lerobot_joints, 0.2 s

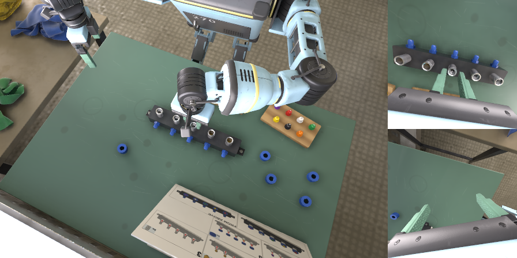R joints 156 68 -98 117 -69 103 -60, 421 -334 991, 0 0 -100, -93 -37 0, 110. L joints 132 17 -85 85 97 -99 63, 543 51 932, 1 0 -100, -10 -100 -1, 28. Torso joints 305. Base. Camera 819 156 1628, -34 -13 -93, -32 95 -1
{"right_j1.pos": 155.9, "right_j2.pos": 67.7, "right_j3.pos": -98.2, "right_j4.pos": 117.3, "right_j5.pos": -68.9, "right_j6.pos": 103.4, "right_j7.pos": -60.2, "right_grip.pos": 100, "left_j1.pos": 132.4, "left_j2.pos": 17.2, "left_j3.pos": -84.8, "left_j4.pos": 84.9, "left_j5.pos": 97.3, "left_j6.pos": -98.6, "left_j7.pos": 63.0, "left_grip.pos": 26, "t1.pos": 304.6, "forward.pos": 0.0, "left.pos": 0.0, "turn_left.pos": 0.0}

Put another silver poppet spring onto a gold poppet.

{"right_j1.pos": 155.8, "right_j2.pos": 67.7, "right_j3.pos": -98.2, "right_j4.pos": 117.4, "right_j5.pos": -69.0, "right_j6.pos": 103.3, "right_j7.pos": -60.1, "right_grip.pos": 100, "left_j1.pos": 134.1, "left_j2.pos": 19.4, "left_j3.pos": -84.1, "left_j4.pos": 89.0, "left_j5.pos": 99.4, "left_j6.pos": -99.5, "left_j7.pos": 65.2, "left_grip.pos": 26, "t1.pos": 305.5, "forward.pos": 0.0, "left.pos": 0.0, "turn_left.pos": 0.0}
